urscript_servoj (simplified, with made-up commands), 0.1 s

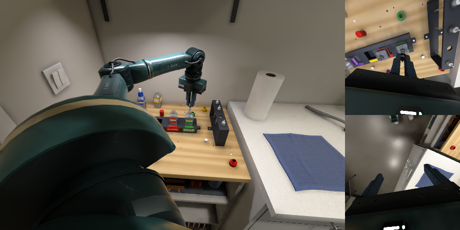R joints 123 33 -95 101 -60 98 -111, 401 -111 1240, 0 0 -100, 0 100 0, 110. L joints 70 76 -66 78 -96 93 26, 440 542 1031, 0 0 -100, 44 -90 0, 12. Torso joints 475. Base. Head 60 38. Camera 73 75 1416, 40 68 -61, 87 -50 0
right: servoj([2.1491, 0.5753, -1.6547, 1.7593, -1.0500, 1.7059, -1.9399])
right: rq_move(0)
left: servoj([1.2150, 1.3232, -1.1511, 1.3540, -1.6693, 1.6291, 0.4614])
left: rq_move(228)
set_torso([0.475])
set_base([0.000, 0.000, 0.0000])
set_head([1.0465, 0.6584])

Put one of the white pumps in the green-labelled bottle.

left: servoj([1.1731, 1.3243, -1.1647, 1.3595, -1.6740, 1.5705, 0.4672])
left: rq_move(234)
set_base([0.000, 0.000, 0.0001])
